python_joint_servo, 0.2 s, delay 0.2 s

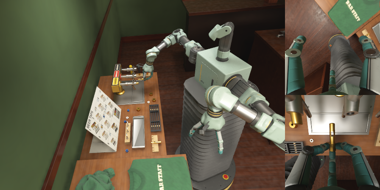R joints 96 104 -114 118 -130 75 -42, 305 -555 168, 23 -8 -97, -75 -65 -13, 12, tips 0 -16 146, 14 8 146, -8 4 143. L joints 129 71 -97 121 -117 140 -33, 333 358 451, 0 0 -100, 84 -54 0, 142, tips 0 82 147, 71 -41 147, -71 -41 147. Torso joints 428. Base. Camera 758 808 1204, -22 -73 -65, -93 35 -8
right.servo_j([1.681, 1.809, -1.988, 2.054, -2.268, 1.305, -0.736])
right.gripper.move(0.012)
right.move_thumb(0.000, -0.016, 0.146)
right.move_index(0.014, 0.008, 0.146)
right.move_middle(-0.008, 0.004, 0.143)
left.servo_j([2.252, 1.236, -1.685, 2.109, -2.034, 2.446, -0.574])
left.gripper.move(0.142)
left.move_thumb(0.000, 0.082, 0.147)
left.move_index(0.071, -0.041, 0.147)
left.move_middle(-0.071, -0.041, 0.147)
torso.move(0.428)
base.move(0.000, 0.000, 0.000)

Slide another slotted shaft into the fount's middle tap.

right.servo_j([1.662, 1.861, -1.908, 1.970, -2.195, 1.323, -0.906])
right.gripper.move(0.000)
right.move_thumb(0.001, 0.001, 0.137)
right.move_index(-0.003, -0.009, 0.132)
right.move_middle(0.001, -0.001, 0.138)
left.servo_j([2.252, 1.235, -1.685, 2.108, -2.035, 2.445, -0.574])
